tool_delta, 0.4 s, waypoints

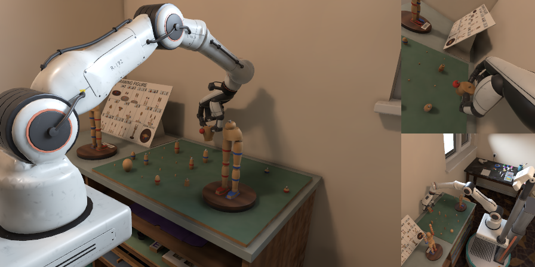R 49 325 1134, 0 100 0, -57 0 82, 18, tips 25 39 155, 25 93 157, 9 63 90, -14 61 80, -31 59 72. Base. Camera 435, 1 29 96, 100 -4 0

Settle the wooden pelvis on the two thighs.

R531437456500500531484t501512496i502489496m500499500r500500500l501500500 B500500500
